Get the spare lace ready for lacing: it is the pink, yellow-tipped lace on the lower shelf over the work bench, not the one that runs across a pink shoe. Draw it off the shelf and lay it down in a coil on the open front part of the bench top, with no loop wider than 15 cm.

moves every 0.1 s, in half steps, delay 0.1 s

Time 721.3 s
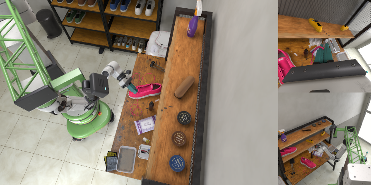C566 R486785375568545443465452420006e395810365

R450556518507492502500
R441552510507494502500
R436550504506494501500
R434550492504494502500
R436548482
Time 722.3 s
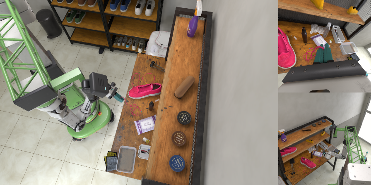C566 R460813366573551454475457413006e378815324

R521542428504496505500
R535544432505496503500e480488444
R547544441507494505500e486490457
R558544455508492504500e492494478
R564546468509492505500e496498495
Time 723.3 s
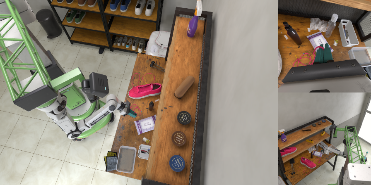C566 R486837348572562470488469406006e375814315

R541558557512490505500
R532560570511488504500
R524562579511488504500
R513564585512490505500
R503564588512490505500
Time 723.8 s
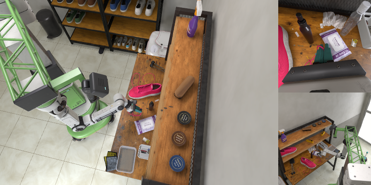C566 R495853365571568484498479402006e381816328

R492560582511490504500
R480558571511492504500
R469552551508494504500
R460546530507494502500
R451536504
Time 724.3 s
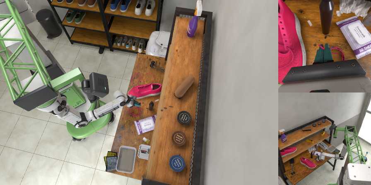C566 R490870383570572495505488401006e383816333

R446528482503498500500e480498441
R444518460502498499500
R448512447
R467506460502500499500
hold
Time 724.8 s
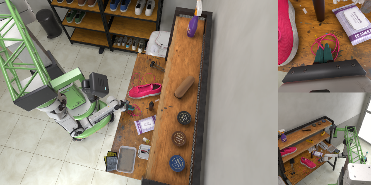C566 R477875374570571497507490401006e377815319

hold
hold
hold
hold
hold
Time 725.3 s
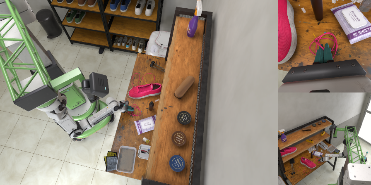C566 R477875374570571498507490401006e376814317

hold
hold
hold
hold
R498500501500500500525
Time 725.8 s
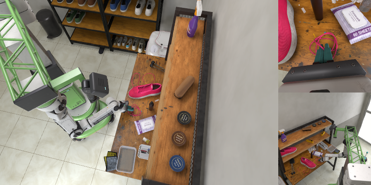C566 R477875374570571498507490401006e376814317

hold
hold
hold
hold
hold
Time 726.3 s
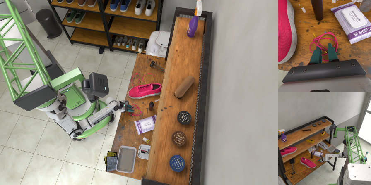C566 R477875374570571498507490401031e376814317

R497496500
R487484500
R472470500500500500517
R457452499
R448436499499500498540e486488457
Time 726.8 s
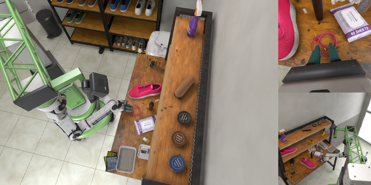C566 R472870374570571498507490401031e375814314

R451424497499500498540e487488459
R458418493500500500540e488490466
R465414490498500501540e488492473
R470414489498500501540e491492479
R478430489500502500540e493494485
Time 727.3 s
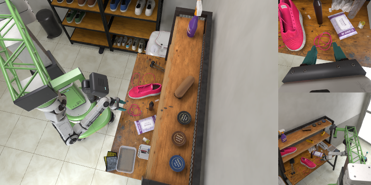C566 R461849372571571498507490401058e371811304

R485450491
R492472496
hold
hold
hold
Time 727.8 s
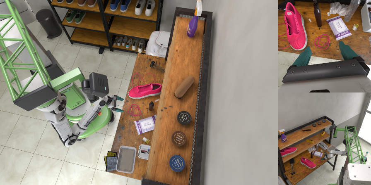C566 R458840371571571497506490401094e370810302

hold
hold
hold
hold
hold
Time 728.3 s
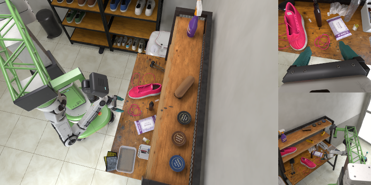C566 R458840371571571497506490401094e370810302

hold
hold
hold
hold
hold
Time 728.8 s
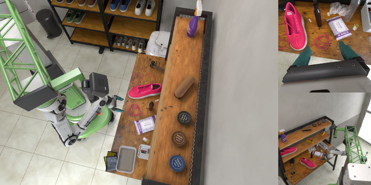C566 R458840371571571497506490401094e370810302

hold
hold
hold
hold
hold
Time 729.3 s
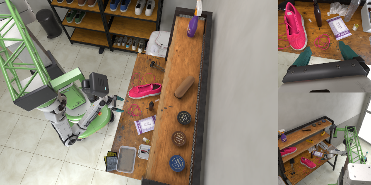C566 R458840371571571497506490401094e370810302

done
